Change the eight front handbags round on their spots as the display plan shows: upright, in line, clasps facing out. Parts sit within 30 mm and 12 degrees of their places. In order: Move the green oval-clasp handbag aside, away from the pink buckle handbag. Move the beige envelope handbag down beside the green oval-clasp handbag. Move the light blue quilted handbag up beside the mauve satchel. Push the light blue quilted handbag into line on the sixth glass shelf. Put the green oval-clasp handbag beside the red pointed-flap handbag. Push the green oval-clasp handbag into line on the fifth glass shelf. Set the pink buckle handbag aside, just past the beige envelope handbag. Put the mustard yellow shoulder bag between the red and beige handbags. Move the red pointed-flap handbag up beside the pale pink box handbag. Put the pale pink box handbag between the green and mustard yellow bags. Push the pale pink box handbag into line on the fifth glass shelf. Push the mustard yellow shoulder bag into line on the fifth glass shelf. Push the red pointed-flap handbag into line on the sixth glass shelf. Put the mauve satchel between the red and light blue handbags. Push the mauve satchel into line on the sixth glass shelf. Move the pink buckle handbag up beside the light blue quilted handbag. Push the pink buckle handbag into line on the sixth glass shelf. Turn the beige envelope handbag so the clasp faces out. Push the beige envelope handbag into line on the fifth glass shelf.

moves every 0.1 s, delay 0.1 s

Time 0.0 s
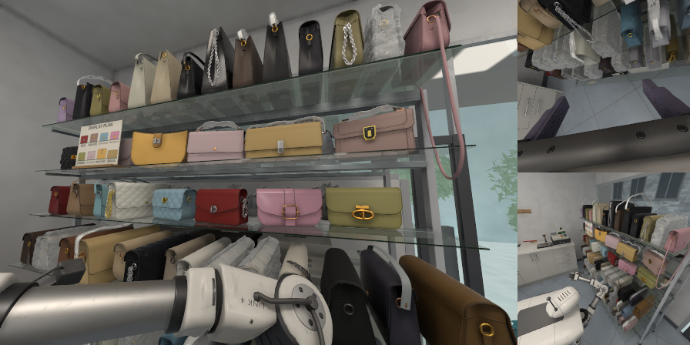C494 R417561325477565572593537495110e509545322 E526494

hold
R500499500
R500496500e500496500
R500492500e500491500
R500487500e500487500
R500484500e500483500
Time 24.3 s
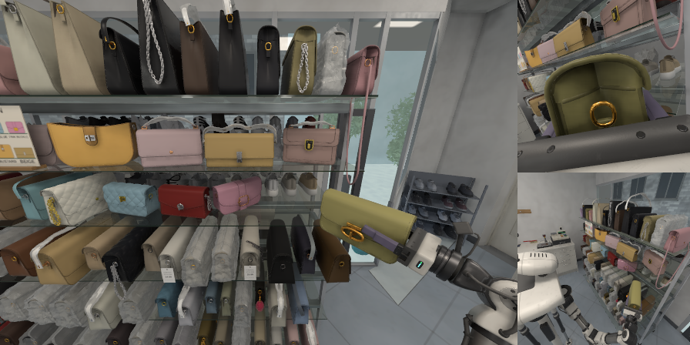C517 R572567358437484576577500564074e562647279 E500517

hold
R503499519501503500500
R505499539501507500500
R505499549501508500500
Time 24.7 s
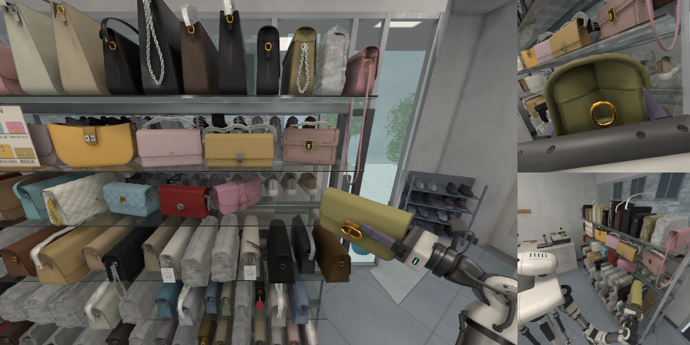C517 R573567366440484579580500560074e562645282 E500517

R505500548500508501500
R506499547500507501500e496490520
R506499547500508500500e496489521
R506500548500508500500
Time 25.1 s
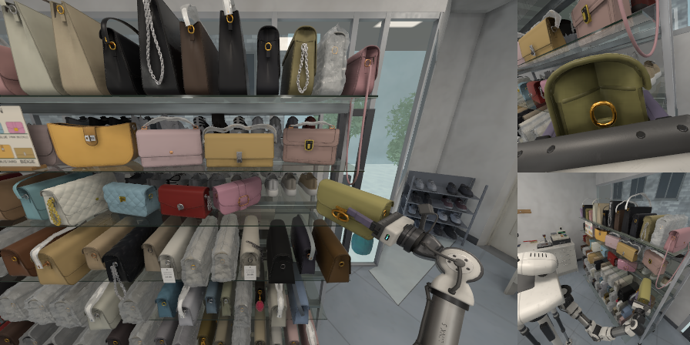C517 R575567383448484584585500553075e561643287 E500517

R505500548500508500500
R505500547501507500500
R504500546501507500500
R500503541500505500500
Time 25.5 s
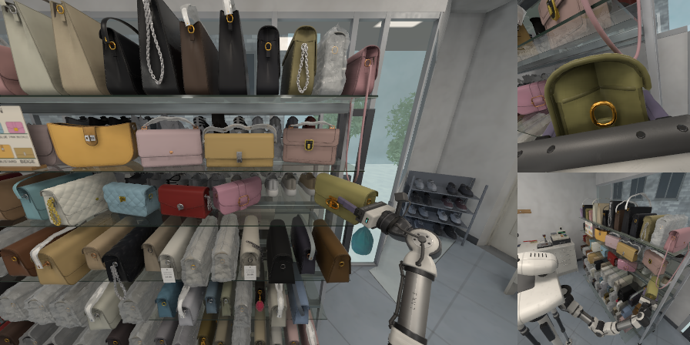C517 R577568405459485590591500542075e559636297 E500517

R495507534499503500500
R496512521499501499500
R498516508498500499500
R499518501497500499500
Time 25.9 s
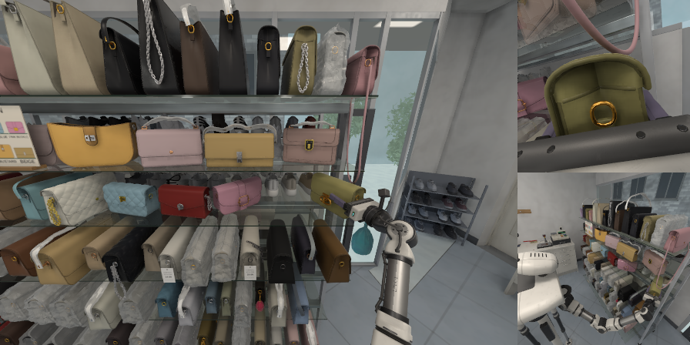C517 R576573415461488591592499540075e558634301 E500517

R499517500497500499500
R499510500498500499500
R500504500
hold
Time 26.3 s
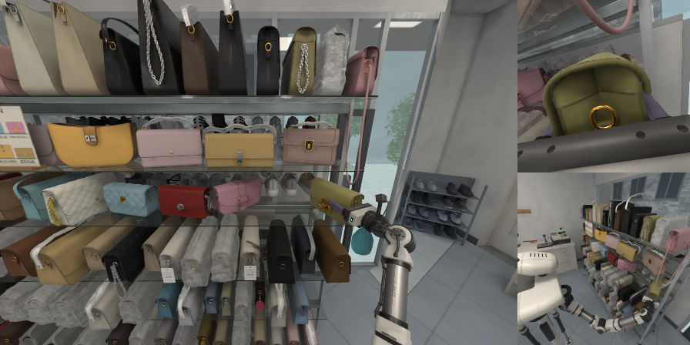C517 R576578415461491591592499540075e557636300 E500517

hold
hold
hold
hold
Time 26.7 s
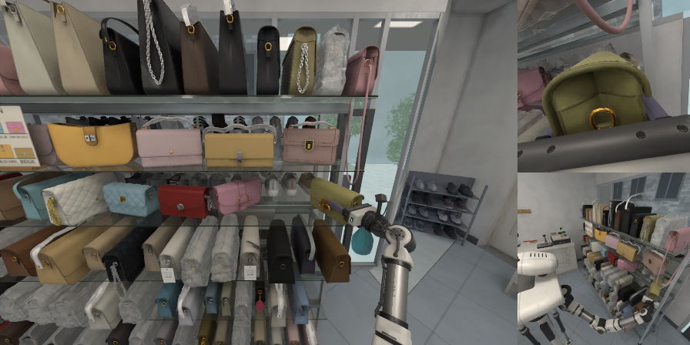C517 R576578415460491591592499540074e558636300 E500517

hold
R500500500499500500528
hold
hold
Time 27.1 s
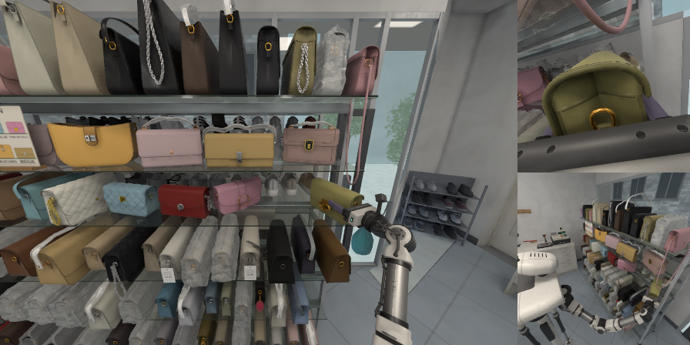C517 R576578415460492591592500540074e558635300 E500517

hold
hold
hold
hold
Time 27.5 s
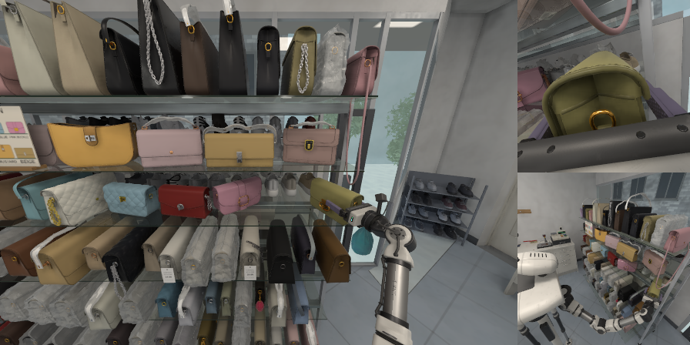C517 R576578415460492592592500540102e558635300 E500517

hold
R501500497
R507500483
R514500468
R518500460e504513482
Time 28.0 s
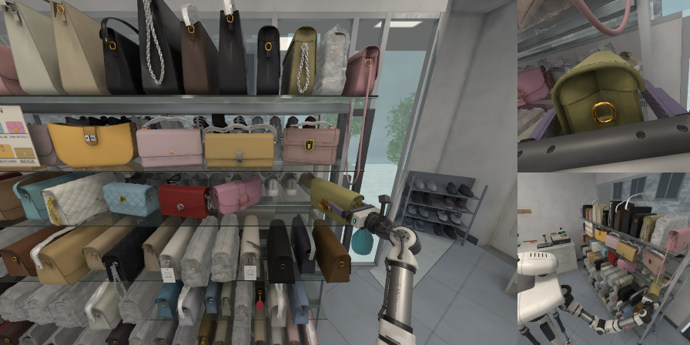C517 R578578411461492592592500539102e558636298 E500517

R517501459500500500507
R517502459
R518502457498500499500
R519505454496500498500
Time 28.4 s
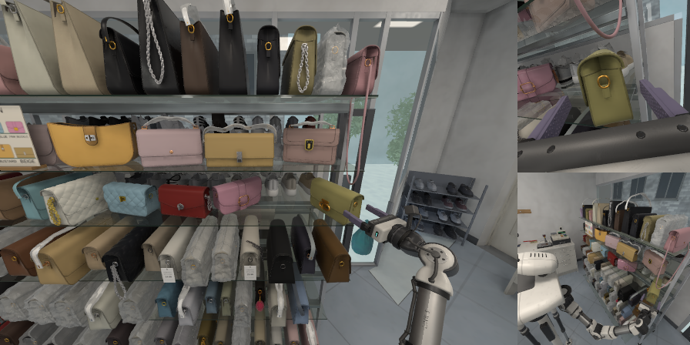C517 R586578391461493592592500539108e561642288 E500517

R518507456495500498500
R512505472496499498500
R504502490498499499500
hold
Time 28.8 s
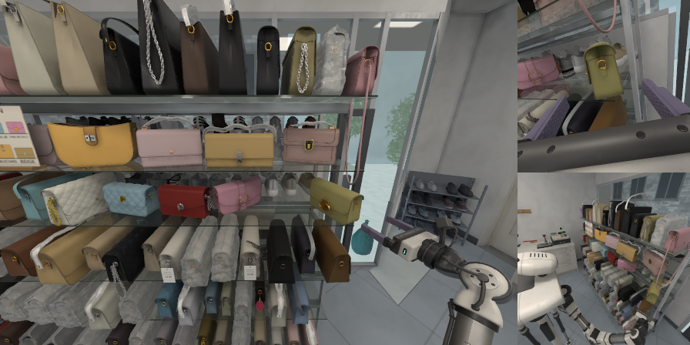C517 R591580379461499592592499539109e564643281 E500517

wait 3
R500500500
hold
hold
R500500501
hold
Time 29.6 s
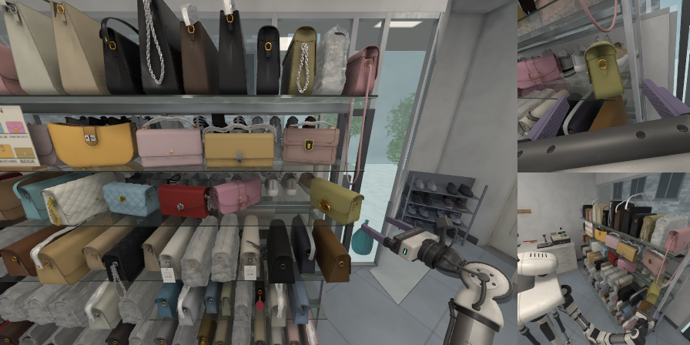C517 R591580379461499592592499539109e564643281 E500517

hold
hold
R482487499500499500500
R463473499500498500500
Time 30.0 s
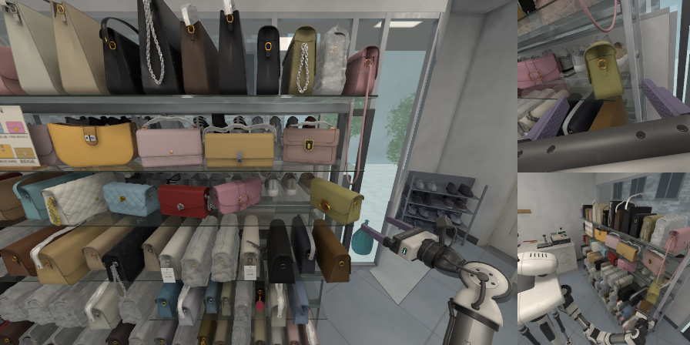C517 R589579379460499592592500540109e564643282 E500517

R452465500500498500500
R453466500500498500500
R454466499500498500500e499492512
R454466499500497500500
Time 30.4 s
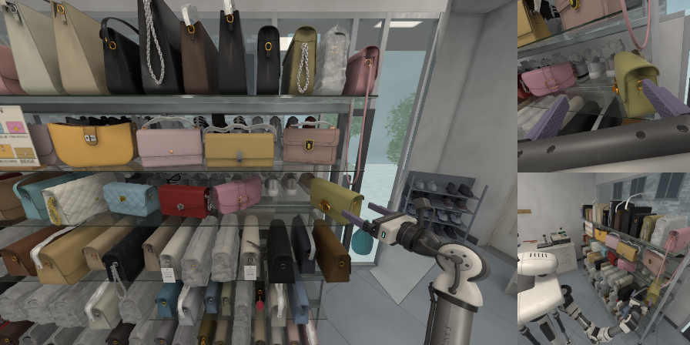C517 R572566379458500591591499542109e564642284 E500517

R453466500500497500500
R454467500500498500500
R454467499500498500500
R454466499500497500500
